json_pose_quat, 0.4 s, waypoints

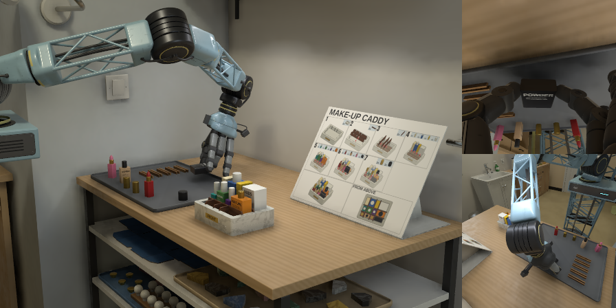R 754 75 57, -39 5 -92, -17 -99 2, 48, tips 0 -38 175, 30 105 172, 0 34 178, -30 106 172. Camera -156 -1680 544, 48 85 -22, 87 -50 -1
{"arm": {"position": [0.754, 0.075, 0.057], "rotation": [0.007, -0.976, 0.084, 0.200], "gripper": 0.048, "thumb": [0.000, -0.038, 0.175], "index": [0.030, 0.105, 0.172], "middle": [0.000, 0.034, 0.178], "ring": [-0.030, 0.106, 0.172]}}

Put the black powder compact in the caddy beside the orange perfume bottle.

{"arm": {"position": [0.725, 0.079, 0.081], "rotation": [-0.014, -0.992, -0.120, 0.034], "gripper": 0.033, "thumb": [0.000, -0.025, 0.173], "index": [0.030, 0.099, 0.175], "middle": [0.000, 0.013, 0.172], "ring": [-0.030, 0.107, 0.171]}}
